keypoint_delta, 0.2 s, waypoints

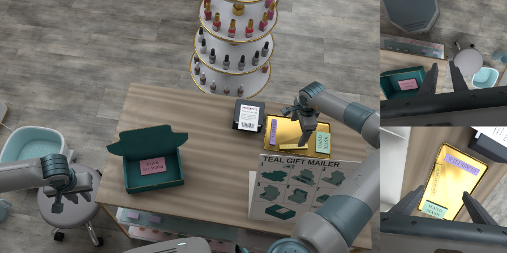R 404 1239 631, 6 100 0, -10 1 99, 102. L -365 1123 331, 0 100 0, -99 0 -15, 30. Base. Camera 1339, -1 88 47, 100 1 0

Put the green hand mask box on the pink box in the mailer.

R581520497477501499526499499 L500500500 B500500500
